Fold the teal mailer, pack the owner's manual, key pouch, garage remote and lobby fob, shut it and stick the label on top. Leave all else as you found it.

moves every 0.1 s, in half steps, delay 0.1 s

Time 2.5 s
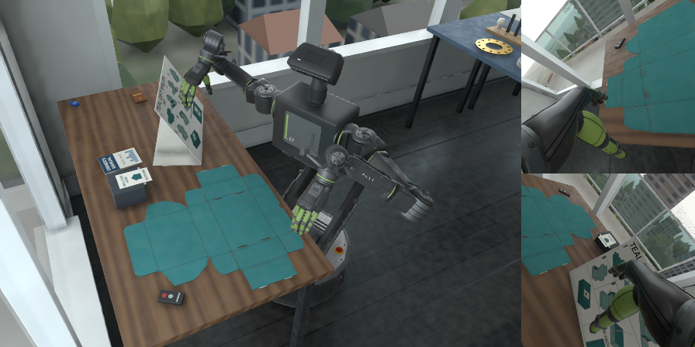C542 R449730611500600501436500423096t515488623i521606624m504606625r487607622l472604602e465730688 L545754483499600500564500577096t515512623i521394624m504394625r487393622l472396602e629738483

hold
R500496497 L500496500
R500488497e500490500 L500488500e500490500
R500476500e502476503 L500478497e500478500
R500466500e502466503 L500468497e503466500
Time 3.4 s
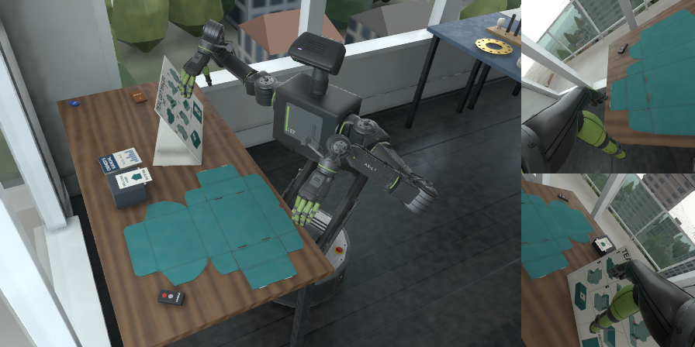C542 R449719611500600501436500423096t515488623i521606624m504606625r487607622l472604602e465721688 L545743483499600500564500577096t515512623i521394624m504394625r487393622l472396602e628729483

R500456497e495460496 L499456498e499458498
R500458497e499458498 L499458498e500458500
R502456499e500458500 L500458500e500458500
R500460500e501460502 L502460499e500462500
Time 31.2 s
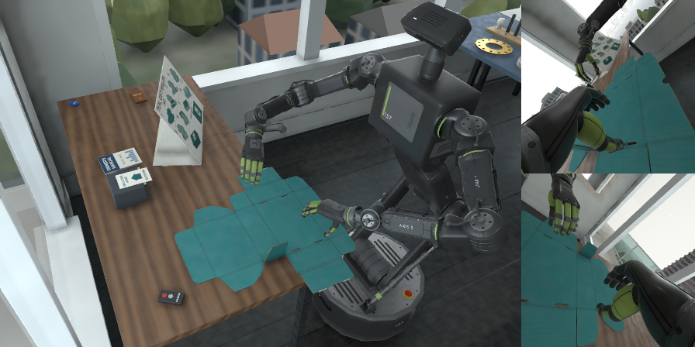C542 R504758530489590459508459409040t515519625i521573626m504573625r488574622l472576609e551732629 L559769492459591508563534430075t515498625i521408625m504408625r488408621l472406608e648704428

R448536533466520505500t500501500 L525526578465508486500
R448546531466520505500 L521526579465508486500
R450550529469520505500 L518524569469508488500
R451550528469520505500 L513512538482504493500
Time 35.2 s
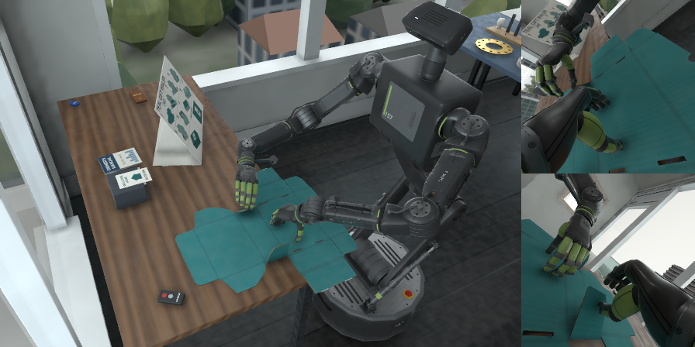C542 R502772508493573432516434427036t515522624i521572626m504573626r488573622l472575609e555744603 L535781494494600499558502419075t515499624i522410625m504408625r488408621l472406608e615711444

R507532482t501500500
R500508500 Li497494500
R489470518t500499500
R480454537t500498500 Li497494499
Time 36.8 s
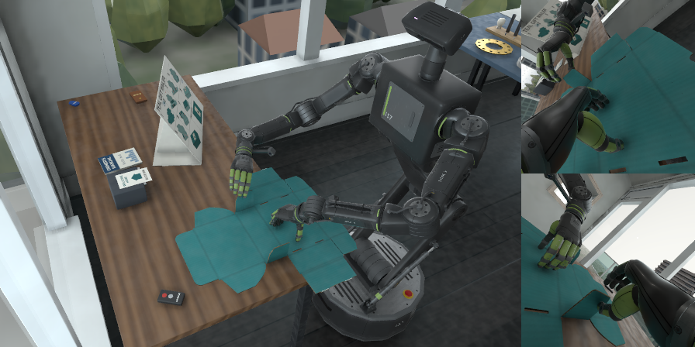C542 R496767519488572432510433427036t515522625i521572626m504573626r488573622l472575609e556744612 L535781494494600498559502419077t516499625i520406625m505409625r488408621l472406608e614711444

R500500497 Lt499492500i500504501
Lt499493500i500503501
R500500500 Lt499494501
R506494508502500499500t500492500i500508500m500507500r500508500l500507500 Lt499496500m500500501
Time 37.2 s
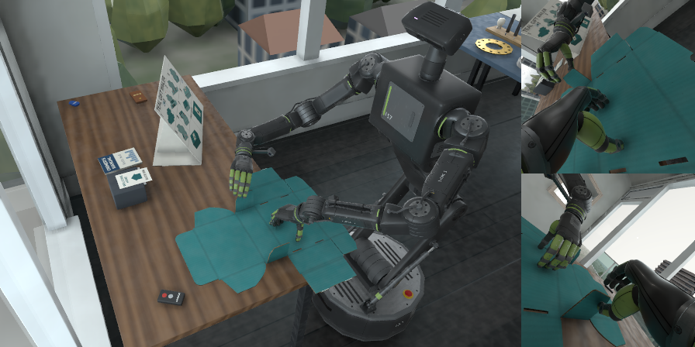C542 R496767519488572432510433427036t515522625i521572626m504573626r488573622l472575609e556744612 L535781494494600498559502419077t516499624i521406625m504409625r488408621l472406608e614711444

R526472526502498496500t500483500i500517500m500516500r500514500l500516499 Li500502500
R549458541501498494500m500515500r500514500 Lm500499500
R573468543500500493500r500510500 Lt499497500
R592488537500502493500e547504585
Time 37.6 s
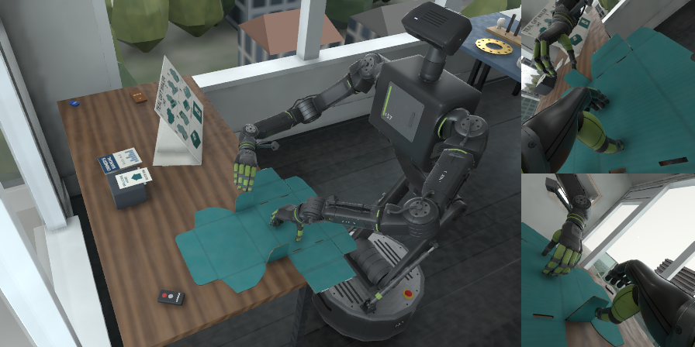C542 R502763524490573433509433426063t515508625i521586626m504586626r487585622l472589609e558744620 L535781494494600498559502419077t516500624i521407625m504410625r488408621l472406608e614711444

R602502527500506493500m500501500
R604510521499508491500
R607514518499508491500
R605512518497508492500
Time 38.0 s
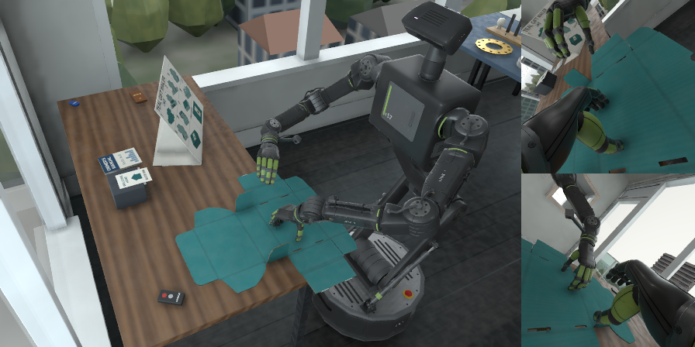C542 R523762531491574433502433426069t515505625i521589626m504589626r487589622l472591608e570745638 L535781494494600498559502419077t516500624i521406625m504409625r488408621l472406608e614711444

R606514517497508492500e555488559 Lt499498501
R603518516498508494500
R599526514498510494500
R597536511496514495500
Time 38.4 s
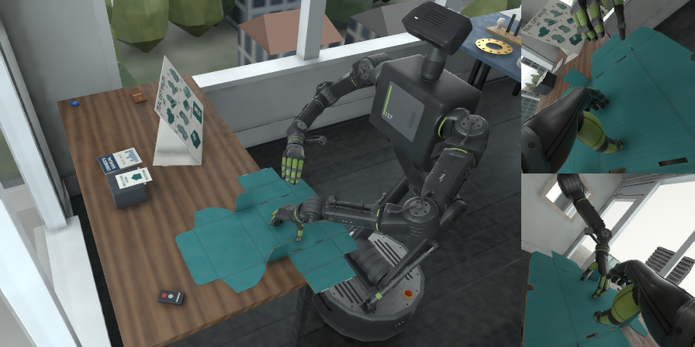C542 R545765535490573432494432427069t515504625i521589626m504589626r487589622l472591608e582742651 L535781494494600498559502419077t515500624i520407625m504410625r488408621l472406608e614711444

R591552506496520498500
R577562501496520501500 Lt500497500
R553566491496516501500 Li501502501
R524562482497512500500
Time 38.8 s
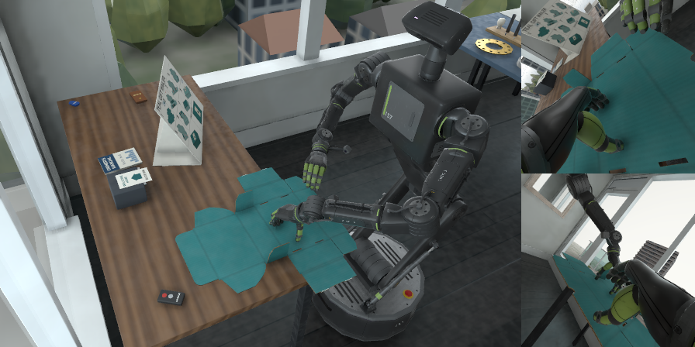C542 R564774536483571432483429431069t515504625i521589626m504589626r487589622l472591608e603747654 L535781494495600498559501419077t515500624i520407625m504410625r488408621l472406608e614711444

R494548475
R472534471500502500500
R454520471500502500500e468522466
R456506473e451514481
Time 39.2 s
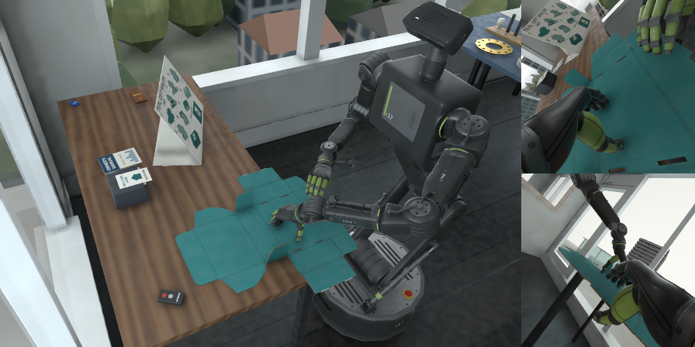C542 R565785532478569431480428434069t515504625i521589626m504589626r487589622l472591608e618755641 L535781494494600498559502419077t515499624i520406625m504409625r488408621l472406608e614711444

R478482484e447496512
R500460493e440480536
R506446495498498501500e443476537 Lt500498500
R501442494t499503500e487494509
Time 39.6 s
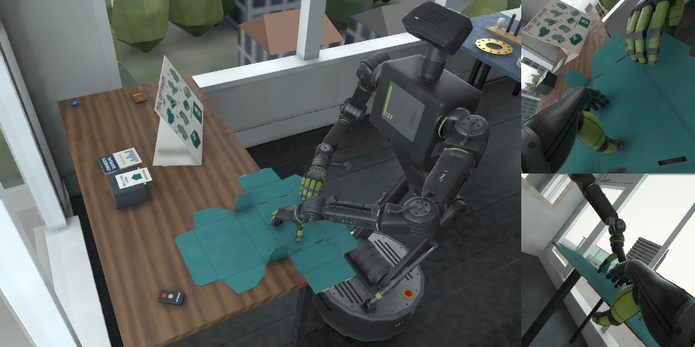C542 R560782528478570432479428433072t515502624i521589626m504589626r487589622l472591608e608755642 L535781494494600498559502420077t515499624i520406625m504409625r488408621l472406608e614711444

R490446493
R480452490t499504500
R472456486t499505500
R465462483500500500500
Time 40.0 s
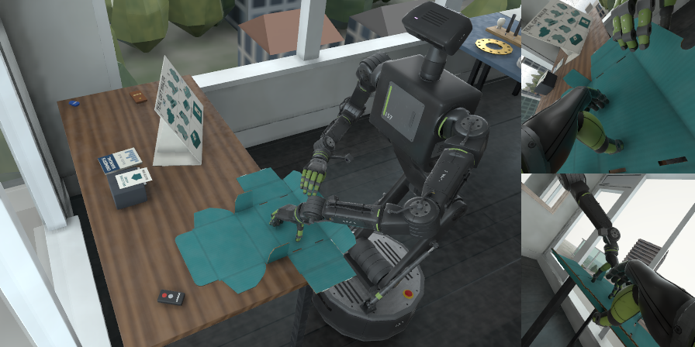C542 R559772527478569431479428434072t516502624i521589626m504589626r487589622l472591608e609756640 L535781494494600498559502420077t515499624i520406625m504409625r488408621l472406608e614711444

R461470481
R455476479t497507501
R452486475502500499500t496509501
R453494473506500498500t495510501
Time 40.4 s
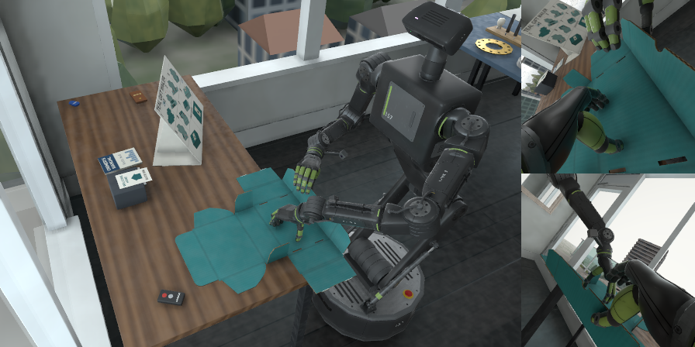C542 R551766523478570432479428434074t518500624i521589626m504589626r487589622l472591608e606760633 L535781494494600498559502420077t515499624i520406625m504409625r488408621l472406608e614711444

R453506470513500498500t494511501
R455512469519500496500t493512500
R457522472521500495500t493512500
R465526476519500496500
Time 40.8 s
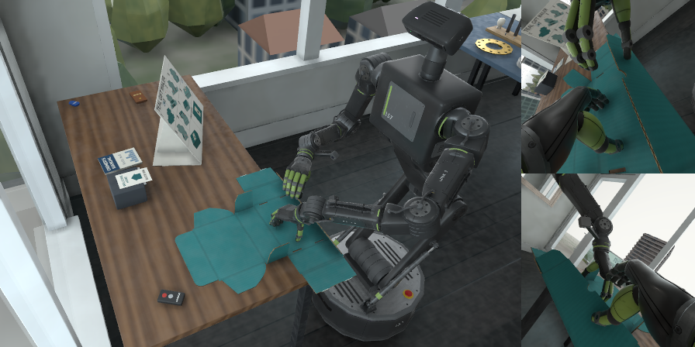C542 R543767518480576438476435428071t518503625i521589626m504589626r487589622l472591608e599763622 L535781494494600498559502420077t515499624i520406625m504409625r488408621l472406608e614711444

R479520485513500498500t494506500
hold
Rt492506500 L509526499
Rt491506499
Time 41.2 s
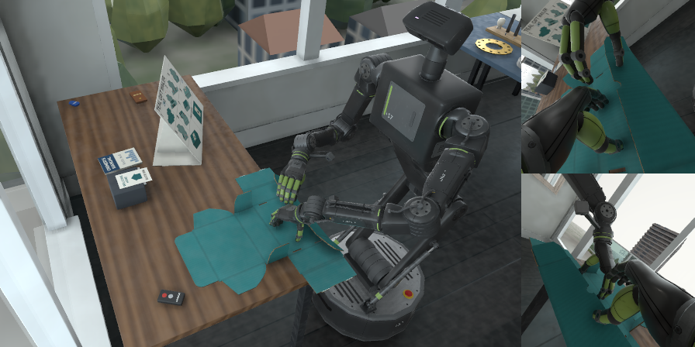C542 R539769516483582446474443422068t518506625i521589626m504589626r487589622l472591608e595763616 L535781494494600498560502420077t515499624i519406625m504409625r488408621l472406608e614711444

Rt491505499
Rt490505499
Rt490505499
Rt489505500
Rt489504500
R496508501495498504500e505498511
R510500517484498509500t488504499e522496536
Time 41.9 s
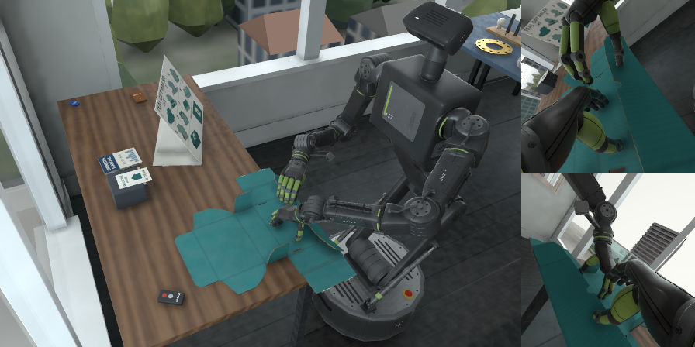C542 R539769516483582446473443422068t517506625i521589626m504589626r487589622l472591608e595764616 L535781493494600498560502420077t515499624i519406625m504408625r488408621l472406608e614711444

R524490532475498510500
R530488545477498509500t491501499
R528490552483498507500t497498500
R523498555488500504500t500496500
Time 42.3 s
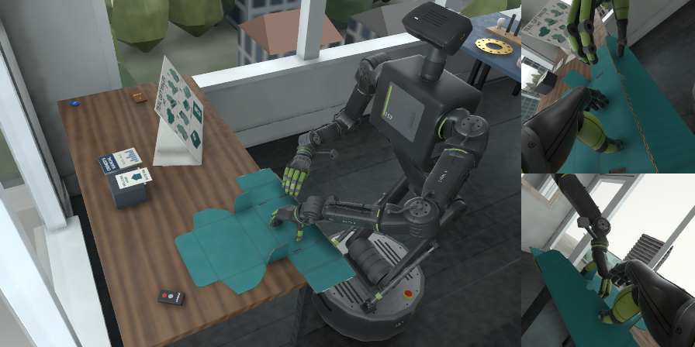C542 R544765522479573435478431431064t507510624i521589626m504589626r487589622l472591608e601762626 L535781493494600498559502420077t516499624i520406625m504409625r488408621l472406608e614711444

R515506558494500502500t502496500e508464579
R511510559t503497500e503460572
R506510552t504497500e502464560
R502506530t505498500e500478534
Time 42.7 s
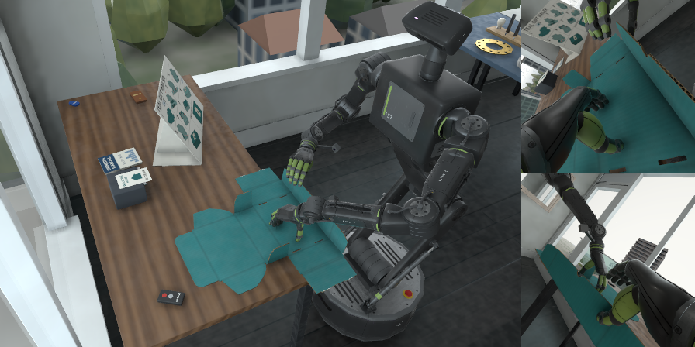C542 R547766534478570432479428434068t509506624i521589626m504589626r487589622l472591608e603755642 L535781493494600498559502420077t516499624i520406625m504409625r488408621l472406608e614711444

Rt505499500
R499500498500500500500
hold
hold
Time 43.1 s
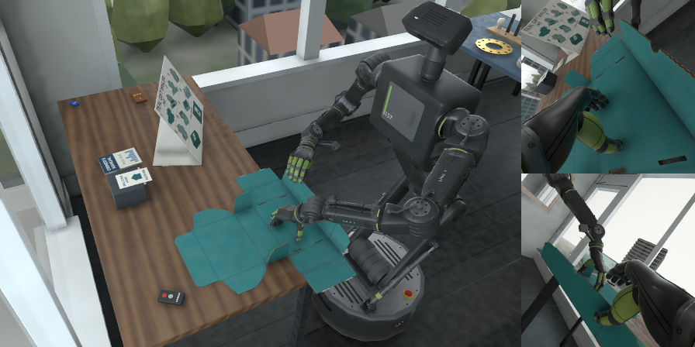C542 R547766537478569432479428434070t515504624i521589626m504589626r487589622l472591608e603752647 L535781493494600498559502420077t515499624i520406625m504409625r488408621l472406608e614711444

R492514526502494499500e499488518
R483524555502490499500e506482525
R478526568503490500500
R476522562503490500500
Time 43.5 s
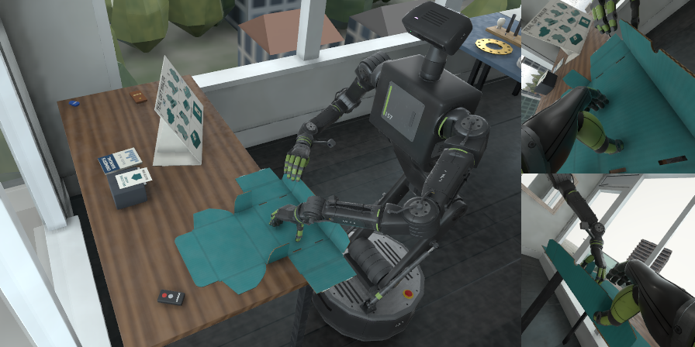C542 R545769544481570431482429432070t515504624i521589626m504589626r487589622l472591608e603750649 L534781493494600498559502420077t516499624i520406625m504409625r488408621l472406608e614711444

R465508533502488499500
R452492503502488499500
R448484483500488500500
R452484475500486500500
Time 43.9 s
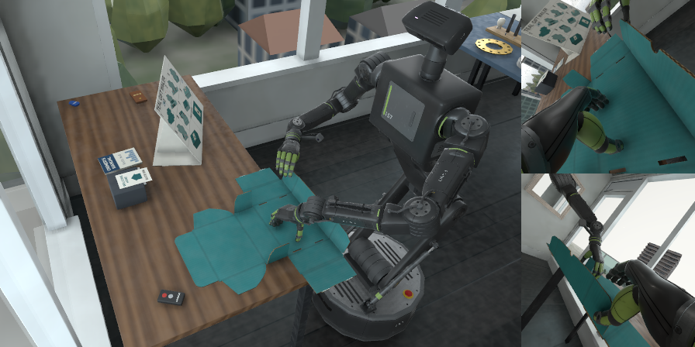C542 R537770550487571430488429430070t515504624i521589626m504589626r487589622l472591608e600750649 L535781494494600498560502420077t515499624i520406625m504409625r488408621l472406608e614711444

R458486469500482500500
R462488461500478500500
R472494451500474500500
R483498446501472502500t498501501
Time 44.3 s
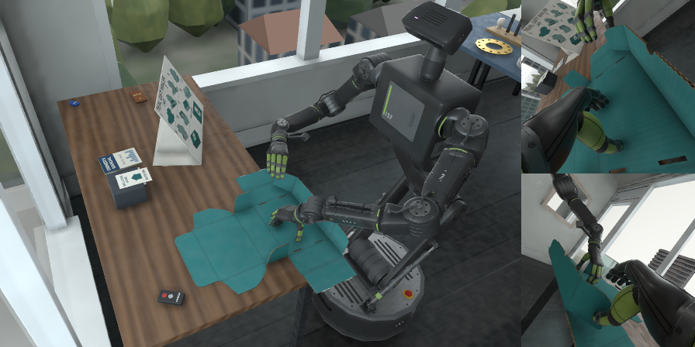C542 R529768543498570429498429430071t516503624i521589626m504589626r487589622l472591608e586751642 L534781494494600498559502420077t515499624i520406625m504409625r488408621l472406608e614711444

R496500444501472502500
R510500446501472502500t498502501
R523498451500472500500t498502500e461498459
R533498456500474500500t498502500
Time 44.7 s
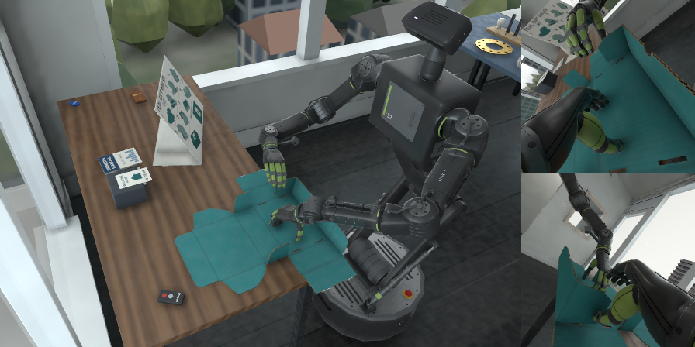C542 R530768531512571430513429431070t515504625i521589626m504589626r487589622l472591608e574751630 L534781493494600498559502420077t516500624i520406625m504409625r488408621l472406608e614711444

R540500463500474500500
R544504468500474500500t500502500
R547506476500474500500
R541508485500478500500
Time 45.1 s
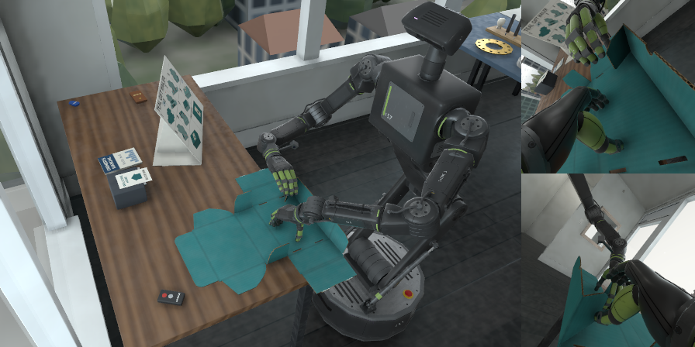C542 R539769524526571434526429434070t513504625i521589626m504589626r487589622l472591608e569751623 L534781493494600498559502420077t516500624i520406625m504409625r488408621l472406608e614711444

R504500499500494500500
R464492512502512499500t502501499
R443490524502522499500
R445492533500526500500t502500499
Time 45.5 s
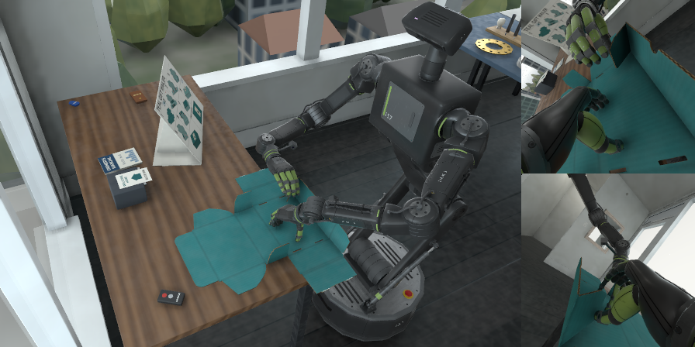C542 R537769525526571435526430434068t514506624i521589626m504589626r487589622l472591608e568751621 L534781493494600498559502420077t516499624i520406625m504409625r488408621l472406608e614711444

R453492541498528501500t501499500
R461490548500528500500
R468490555500528500500t500499501e526492553
R476492562500530500500e535492558
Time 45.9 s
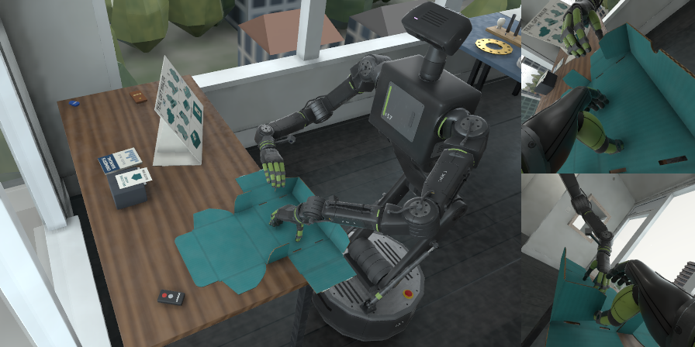C542 R527767534512571431513430430069t515505624i521589626m504589626r487589622l472591608e571750628 L534781493494600498559502420077t516499624i520406625m504409625r488408621l472406608e614711444

R493502579499532498500e560494572
R514512594499534498500e585492582
R524518601500534500500
R524522597500532500500
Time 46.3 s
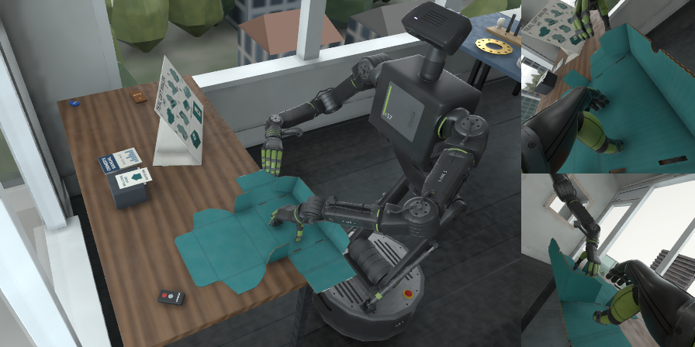C542 R526768552496571430495429429069t515504625i521589626m504589626r487589622l472591608e583749643 L534781493494600498559502420077t516500624i520406625m504409625r488408621l472406608e614711444

R517530577498528501500
R507542554498522501500
R496552532500514500500
R487558512500510500500
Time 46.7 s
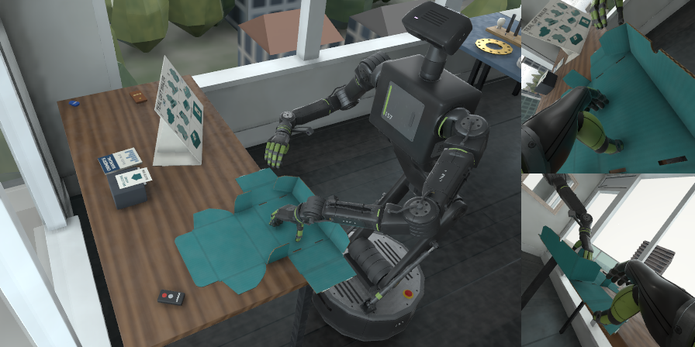C542 R529775567482570431483429432069t515504625i521589626m504589626r487589622l472591608e601748651 L534781494494600498560502420077t515499624i520406625m504409625r488408621l472406608e614711444

R475548496
R465532483499502498500e472516471
R455516476e458510473
R454504471500500500500e458508476
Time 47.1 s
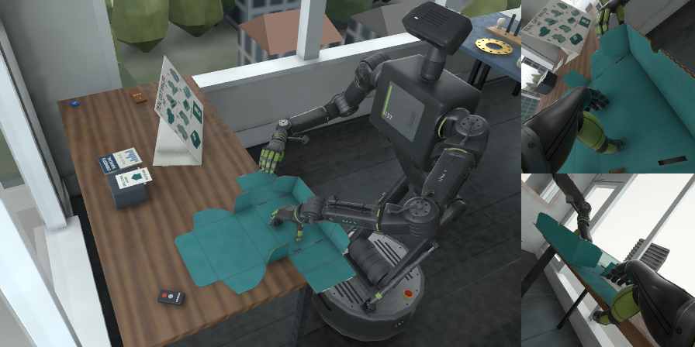C542 R523784566480569431480428434069t515504625i521589626m504589626r487589622l472591608e601753645 L534781493494600498560502420077t515499624i520406625m504409625r488408621l472406608e614711444

R470476482e470496497
R488450497e485484521
R496436498501498502500t498501500e487478529
R500436493500494500500e482478526
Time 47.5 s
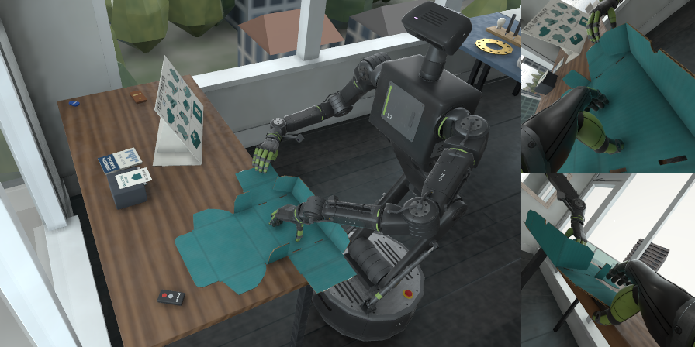C542 R517778563480569431480428433070t516504625i521589626m504589626r487589622l472591608e594752644 L534781493494600498560502420077t516500624i520406625m504409625r488408621l472406608e614711444

R503432483500490500500e472474523
R507428475500486500500
R511426465500484500500
R514426455500484500500
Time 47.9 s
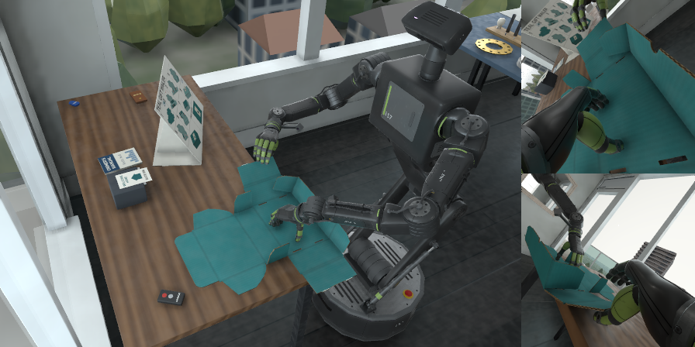C542 R518764560485570430486428432070t514504625i521589626m504589626r487589622l472591608e589747649 L534781493494600498560502420077t516500624i520406625m504409625r488408621l472406608e614711444

R520430446500484500500
R525438440500484500500
R529448434501484502500t500502500
R535458430500482500500e453490480
